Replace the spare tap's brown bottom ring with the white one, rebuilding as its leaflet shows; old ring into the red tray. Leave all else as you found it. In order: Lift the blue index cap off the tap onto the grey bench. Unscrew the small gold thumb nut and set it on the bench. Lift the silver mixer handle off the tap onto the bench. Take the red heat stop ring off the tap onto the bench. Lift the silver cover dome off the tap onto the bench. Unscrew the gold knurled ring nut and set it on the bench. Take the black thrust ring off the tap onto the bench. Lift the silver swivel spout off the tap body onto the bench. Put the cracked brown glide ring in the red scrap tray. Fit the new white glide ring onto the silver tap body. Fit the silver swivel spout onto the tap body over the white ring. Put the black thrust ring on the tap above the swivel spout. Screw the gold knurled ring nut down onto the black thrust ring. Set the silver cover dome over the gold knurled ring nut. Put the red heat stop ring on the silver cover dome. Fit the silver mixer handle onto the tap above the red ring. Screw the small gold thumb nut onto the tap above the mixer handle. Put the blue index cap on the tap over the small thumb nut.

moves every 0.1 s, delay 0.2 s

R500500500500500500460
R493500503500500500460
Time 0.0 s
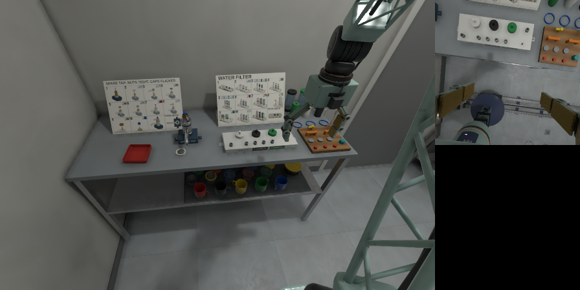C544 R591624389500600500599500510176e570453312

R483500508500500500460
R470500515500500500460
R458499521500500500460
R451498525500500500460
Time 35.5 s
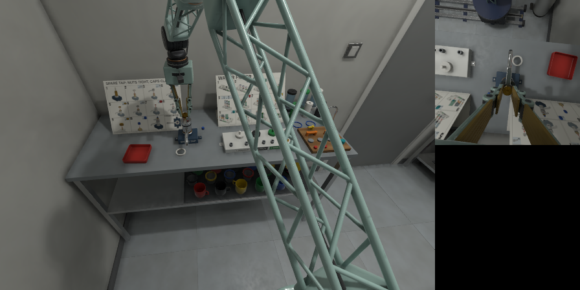C544 R459637455500600500401500486026e502496360

hold
R500498501501501500510
R500498501501501500509
hold
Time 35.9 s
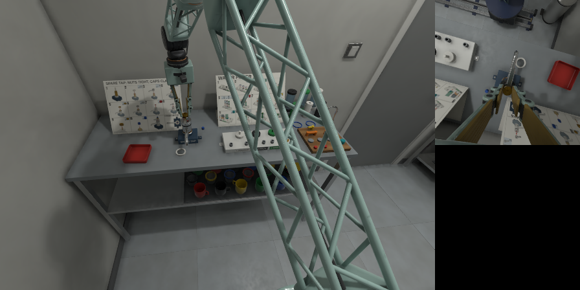C544 R459637455500600499403500476026e502496360

hold
R500501500500502500500
R500501499500516500500
R500500499500531500500
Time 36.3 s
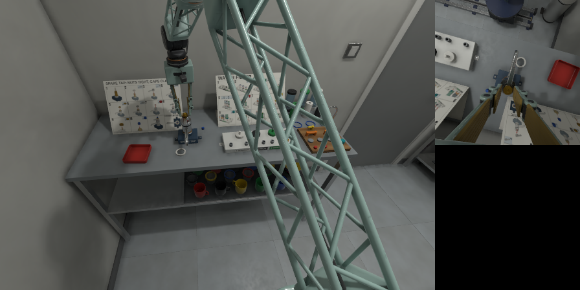C544 R459636455500600500403500477035e502496360

R500500500500539500500
R500500500500541500500
R500501500500542500500
R500500500500541500500
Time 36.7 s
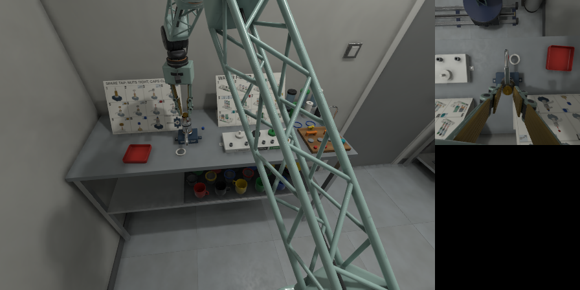C544 R460636455500600500401500514035e502496360

R500500500500541500500
R500500500500541500500
R500500500500541500500
R500500500500541500500
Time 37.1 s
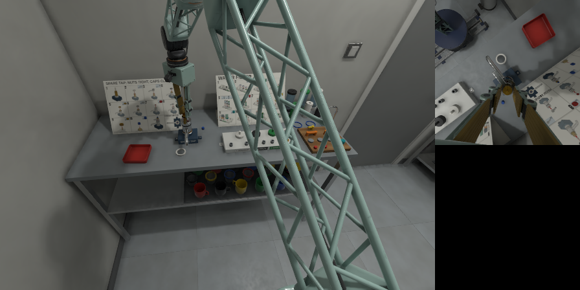C544 R460636455500600500427500568035e502496360

R500500500500541500500
R500500500500541500500
R500500500500541500500
R500501500500541500500
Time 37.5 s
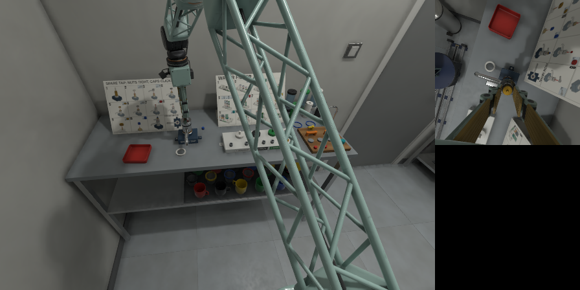C544 R460636455500600500478500598035e502496360

R500500500500541500500
R500500500500541500500
R500500500500541500500
R500500500500541501500
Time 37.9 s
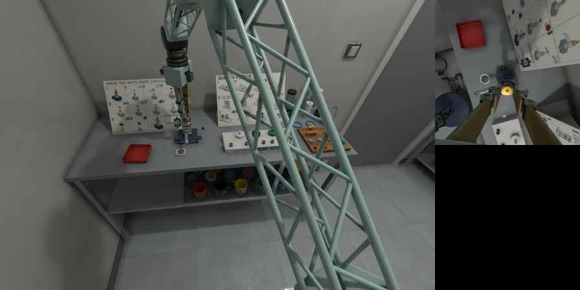C544 R460636455500600500538500593035e502496360

R500501500500541501500
R500500500500541500500
R500500500500541500500
R500500500500541500500
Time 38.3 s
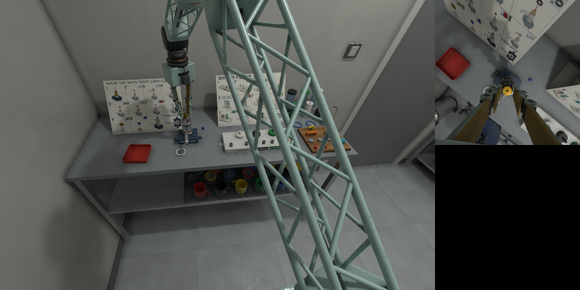C544 R460636455500600500584500555035e502496360

R500500500500541500500
R499500500500541500500
R500500500500541500500
R501500500500541500500
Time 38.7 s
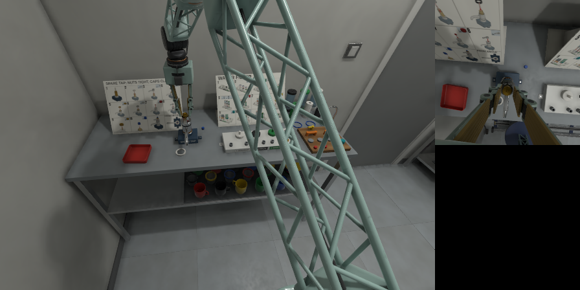C544 R460636455500600500600500497035e502496360

R500501500500541500500
R500501500500541500500
R500500500500541500500
R500500500500541500500
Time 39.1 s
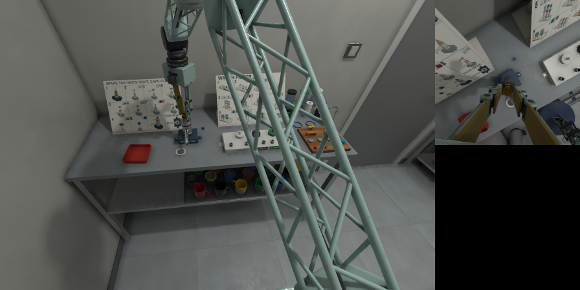C544 R460637455500600500581500441035e502496360

R500500500500541500500
R500500500500541500500
R500500500500541501500
R500500500500541501500
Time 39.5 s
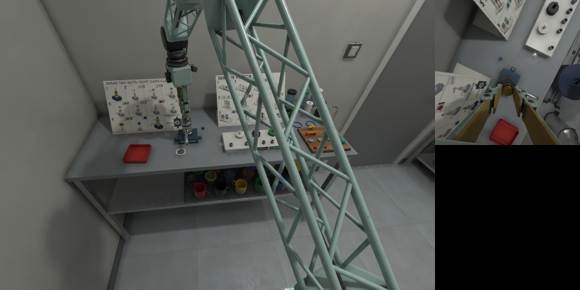C544 R460637455500600500533500405035e502496360

R500500500500541500500
R500500500500541500500
R500501500500540500500
R500500500500541500500
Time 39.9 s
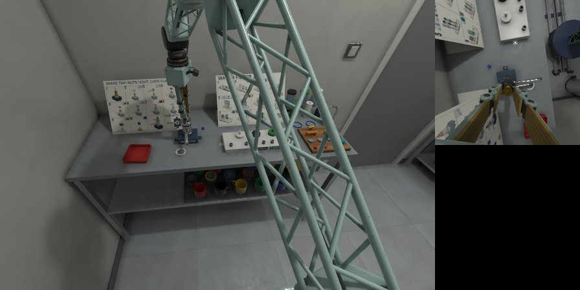C544 R460637455500600500473500404035e502496360

R499500500500540500500
R500500500500527500500
R500500500500511500500
hold
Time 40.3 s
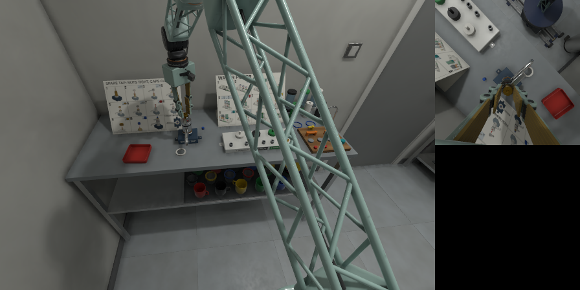C544 R460637455500600500423500436035e502496360

R500500500500500500465
R500500500
hold
hold
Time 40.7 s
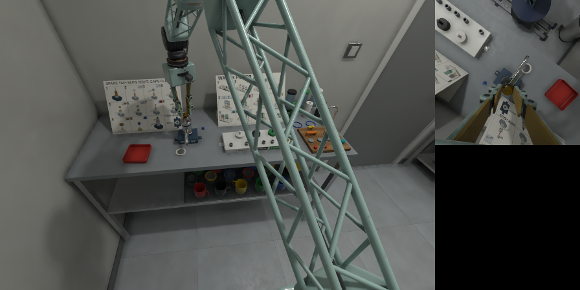C544 R460637455500600500417500444035e502496360

hold
hold
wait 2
R500500500500483500500
R500500500500466500500
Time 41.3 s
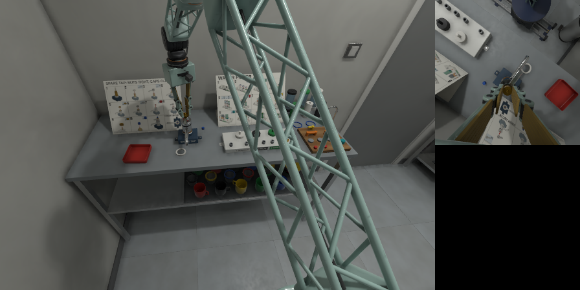C544 R459637455500600500417500444025e502496360

R500500500500459500500
R501500500500459500500
R501500500500459500500
R501500500500459500500
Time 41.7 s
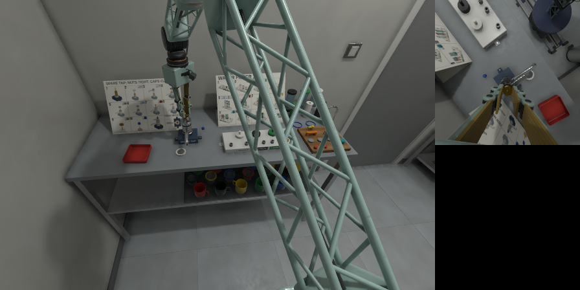C544 R459637455500600500445500417025e502496360

R500500500500459500500
R500499500500459500500
R501499500500459500500
R501499501500459500500
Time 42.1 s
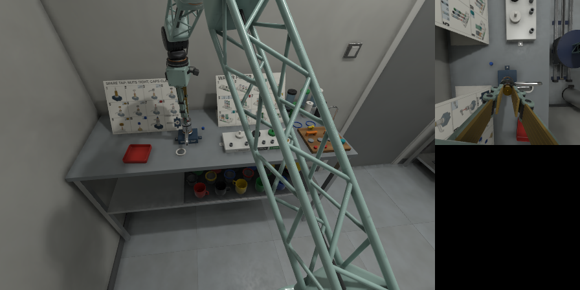C544 R459637455500600500502500400025e502496360

R501499501500459500500
R500499501501459500500
R500499500501459500500
R500499501501459499500
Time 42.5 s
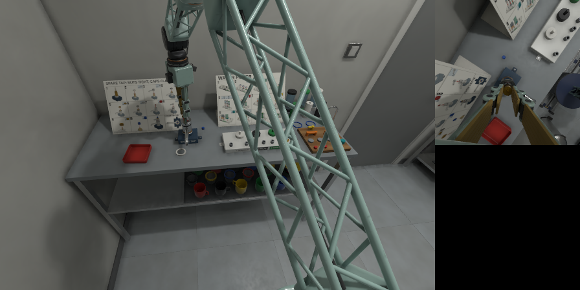C544 R459637455500600499559500419025e502496360

R501499501500459500500
R501499501500460500500
R501499501500459500500
R500499501501459500500
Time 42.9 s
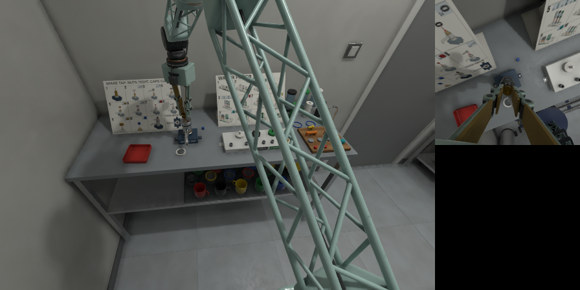C544 R460637455500600500594500467025e502496360

R500499501501459500500
R500499501501459500500
R500499501500459500500
R500499501500459500500
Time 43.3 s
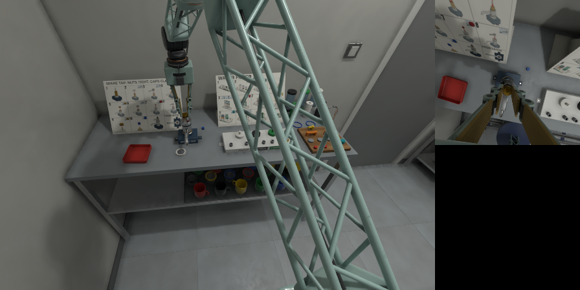C544 R459637455500600500597500525025e502496360

R500499501501459500500
R500499501501459500500
R500499501500459500500
R500499501500459500500
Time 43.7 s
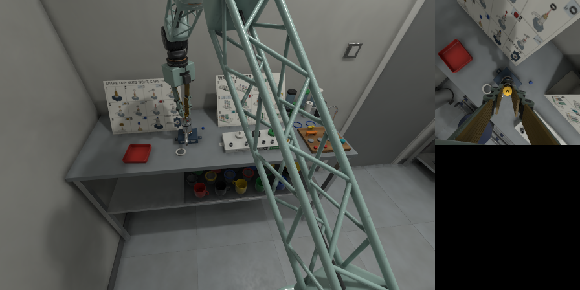C544 R459637455500600500565500576025e502496360

R500499501501459500500
R500499500501459500500
R500499500500459500500
R500499500500459500500
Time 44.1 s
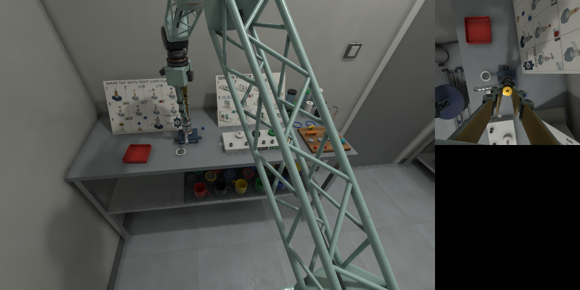C544 R459637455500600500510500599025e502496360

R500499500500459500500
R500499500501459500500
R500499500500459500500
R500499500500459500500
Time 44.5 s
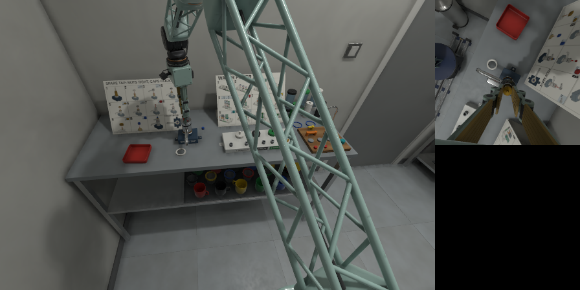C544 R459637455500600500452500588025e502496360

R500499500500459500500
R500499500500460500500
R500498500500459500500
R501498500500459501500
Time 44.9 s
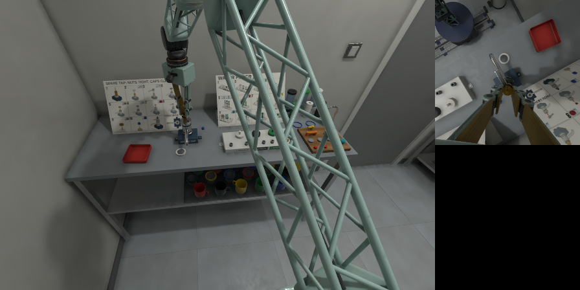C544 R459637455500600500411500545025e502496360

R500498500500461500500
R500498500500474500500
hold
hold
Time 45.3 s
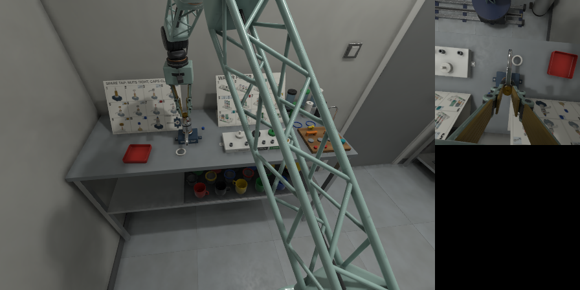C544 R459637455500600500401500488025e502496360

hold
R501499500500500500510
R501499500500500500509
hold
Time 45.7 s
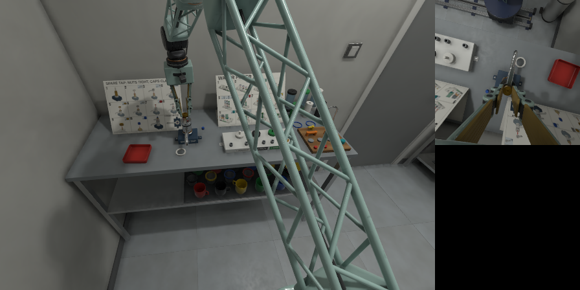C544 R459637455500600500402500479025e502496360

hold
R499500500500508500500
R499500500500524500500
R500500500500536500500
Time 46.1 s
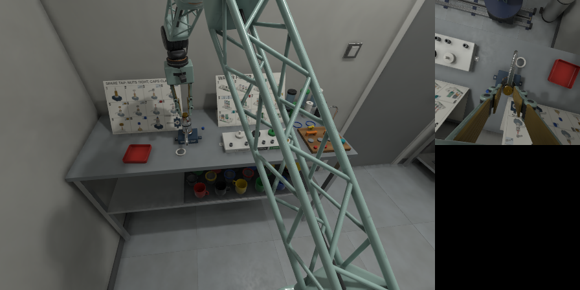C544 R460636455500600500402500479034e502496360

R500501500500541500500
R500500500500542500500
R500500500500542500500
R500500500500541500500
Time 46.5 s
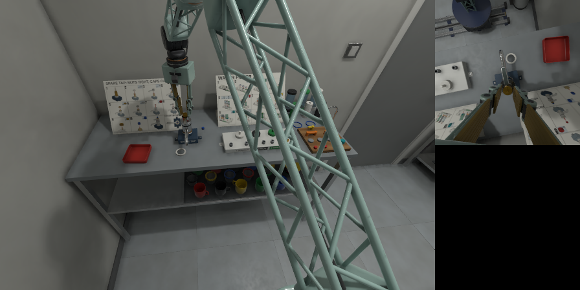C544 R459636455500600500405500531034e502496360

R500500500500541500500
R500500500500542500500
R500500500500542500500
R500500500500541500500
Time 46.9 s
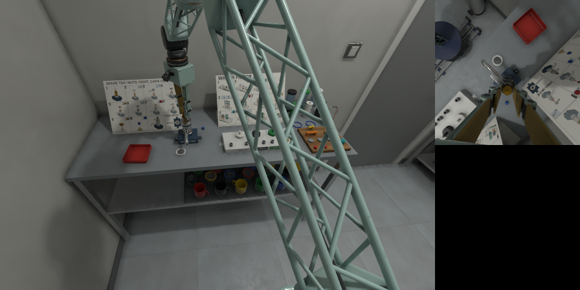C544 R460636455500600500440500580034e502496360

R500500500500541500500
R500500500500541500500
R500500500500541500500
R500501500500542500500
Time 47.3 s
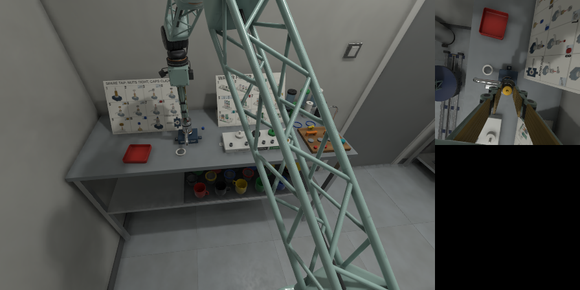C544 R460636455500600500496500600034e502496360

R500500500500542500500
R500500500500541500500
R500500500500541500500
R500500500500542500500
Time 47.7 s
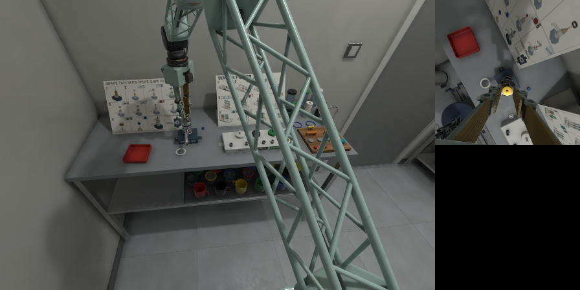C544 R460636455500600500554500584034e502496360

R500500500500542500500
R500500500500541500500
R500500500500541500500
R500500500500541500500
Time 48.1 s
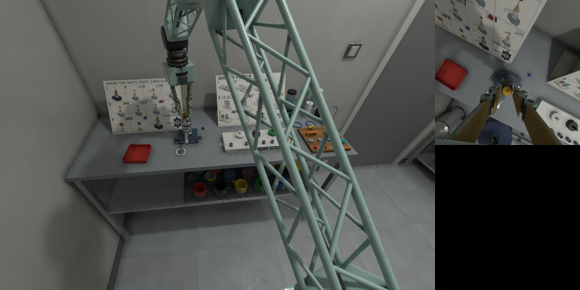C544 R460636455500600500593500537034e502496360

R500500500500541500500
R500500500500542500500
R500501500500542500500
R500500500500541500500
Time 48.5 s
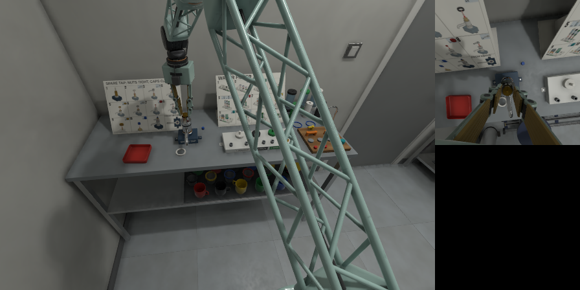C544 R460636455500600500597500478034e502496360

R500500500500541500500
R500500500500541500500
R500500500500541500500
R500500500500541500500
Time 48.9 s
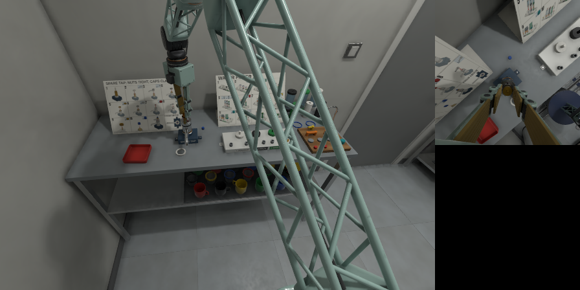C544 R460636455500600500567500426034e502496360

R500500500500542500500
R500501500500542500500
R500501500500541500500
R500500500500540500500
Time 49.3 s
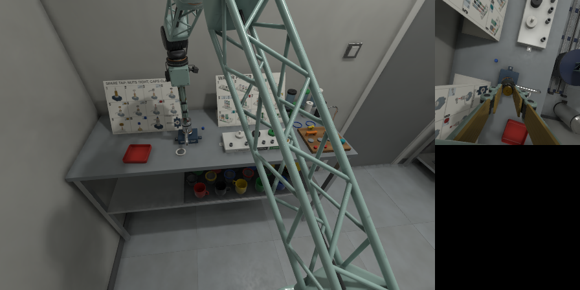C544 R460636455500600500512500401034e502496360

R500500500500526500500
R500500500500510500500
hold
R500500500500500500466
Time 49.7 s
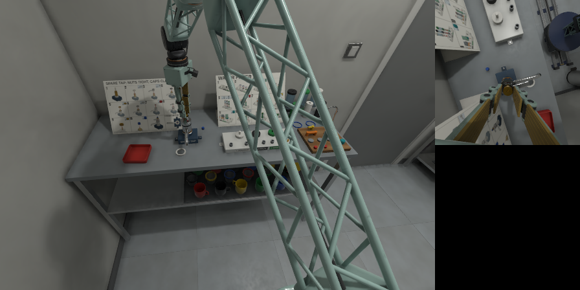C544 R460637455500600500467500406034e502496360

R500500500
hold
hold
hold
hold
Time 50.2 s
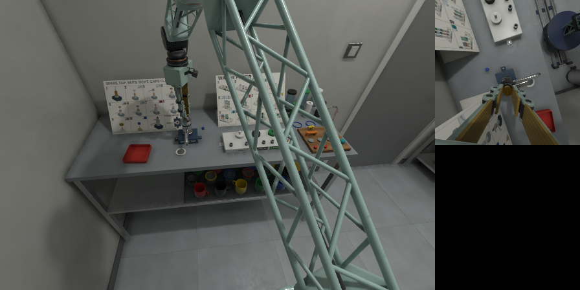C544 R460637455500600499466500406026e502496360

hold
hold
R500499500501483500500
R500499500501466500500
R500499501500459500500
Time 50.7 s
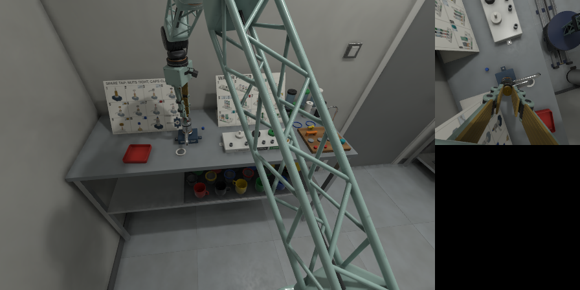C544 R460637455500600499468500405025e502496360

R500499501500459500500
R500499501500459500500
R500499500500459500500
R500499500500459500500
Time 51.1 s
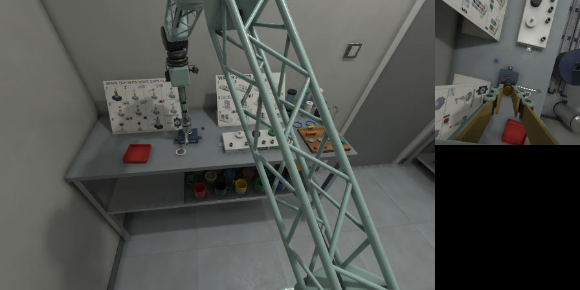C544 R460637455500600500527500404025e502496360

R500499500500459500500
R500499500500459500500
R500499500500459500500
R500499500500459500500
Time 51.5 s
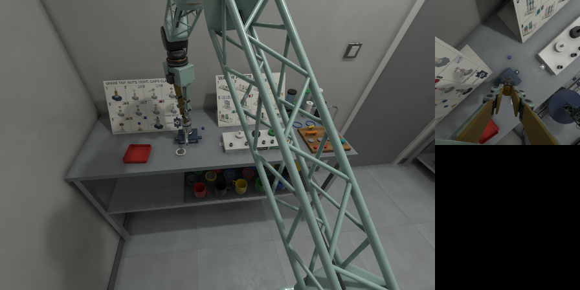C544 R459637455500600500577500436025e502496360

R500498500500459500500
R500498500500459500500
R500498500500459500500
R500498500500459500500
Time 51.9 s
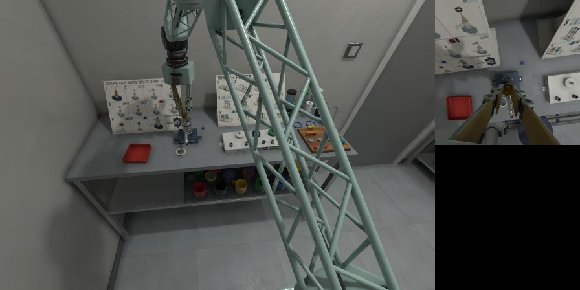C544 R459637455500600500600500491025e502496360

R501498500500459500500
R501498500500459500500
R501498500500459500500
R500498500500459500500
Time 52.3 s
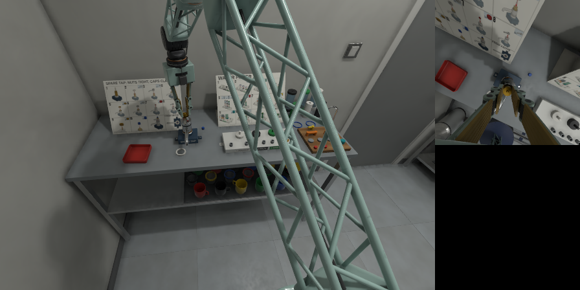C544 R460637455500600500587500549025e502496360

R500498500500459500500
R501498500500459500500
R501499500500462500500
R500500500500476500500
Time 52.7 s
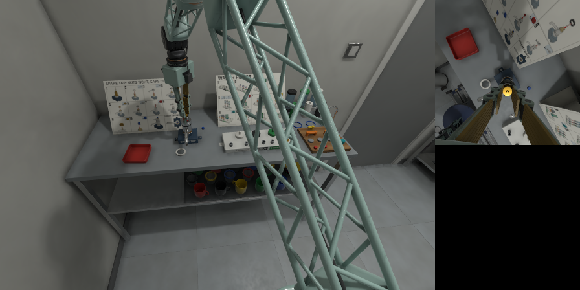C544 R459636455500600500544500590025e502496360

hold
hold
R500500500500500500500
hold
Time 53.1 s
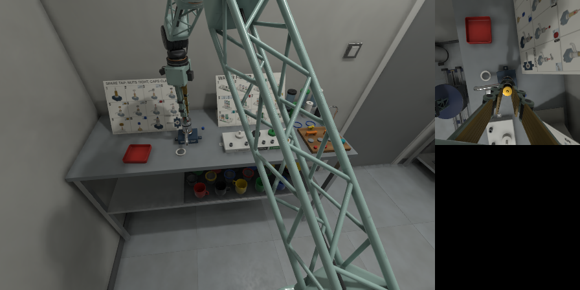C544 R459636455500600500517500599025e502496360

R500498500
R500490500
R501481500
R507480497500502500500
R516488495500505500500
R527504490500508500500
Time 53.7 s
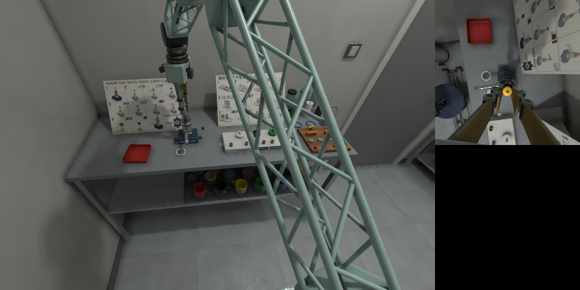C544 R459632455500600500516500599025e503494359

R535519487499511500500
R536533487499512500500
R532540488499512499500
R526546490499513499500
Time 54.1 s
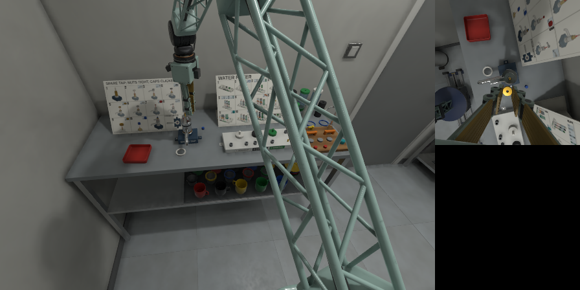C544 R470633451499600501527500596025e508489356

R521549492500513499500
R515551495500513499500
R511551496500512499500
R507548498501511499500
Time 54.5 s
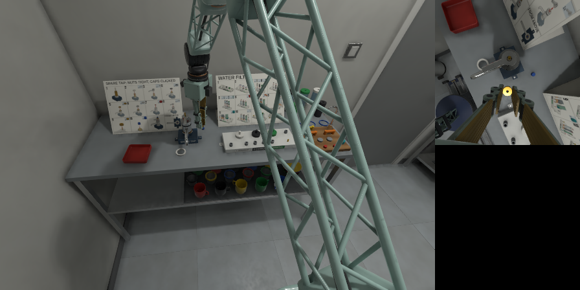C544 R481651447499600500545501589025e512493361

R504544498501510500500
R502532499501507500500
R501520500
R500508499500501500500
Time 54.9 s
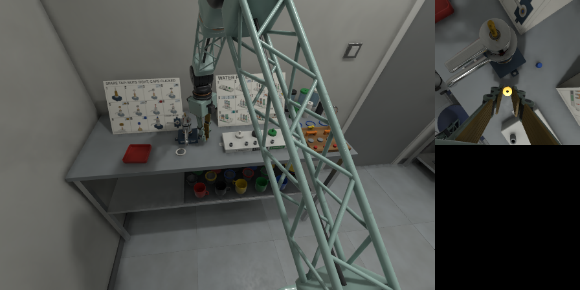C544 R484672446500600499559500581025e511502369

hold
R500501500
R500501500
hold
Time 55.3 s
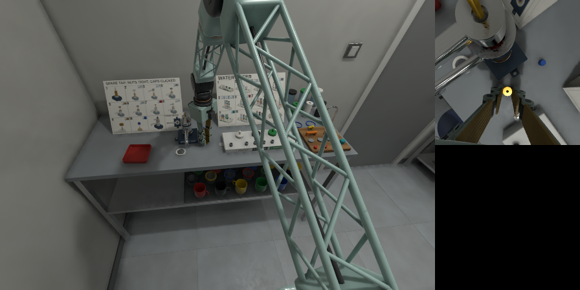C544 R485678446500600499562500579025e510505371

hold
R500501500501500500512
hold
R500501500500500500500
hold
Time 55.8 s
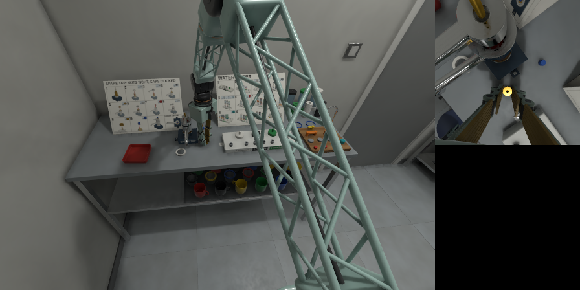C544 R485678446500600500562500579030e510505371

R500493500500501500514
R500482500500502500500
R499467500500506500500
R498455501500513500500
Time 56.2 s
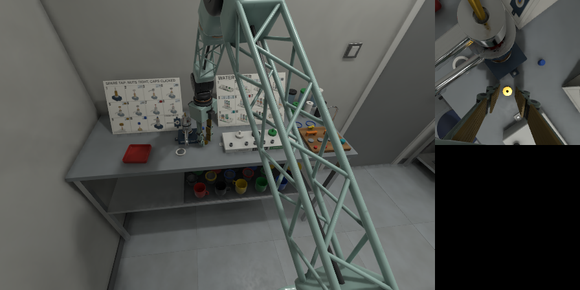C544 R485676446500600500562500578051e510505371

R496447501499518500500
R494446502499519500500
R490448504499519500500
R486449505499520500500
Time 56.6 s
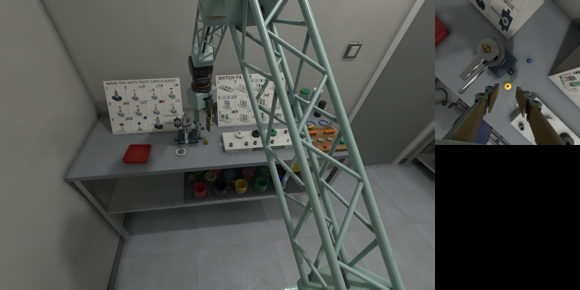C544 R484657446500600501576500565051e512495363

R481451508499520500500
R476454510499519500500
R468461512499519500500
R461471514499519500500
